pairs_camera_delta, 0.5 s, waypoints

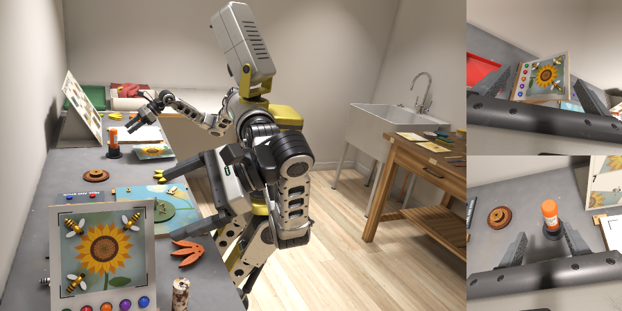R -450 -118 1478, -77 64 -8, -42 -40 81, 62. L -98 78 572, -91 39 14, -22 -75 63, 110. Base. Camera 660, 12 -91 -39

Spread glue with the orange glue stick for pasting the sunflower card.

R: position x=-28 y=+17 z=+8 rotation rx=-0.5 ry=+4.6 rz=+1.9 grip=-1 | L: position x=+0 y=+0 z=+0 | base forward=+0 left=+0 turn_left=+0.0
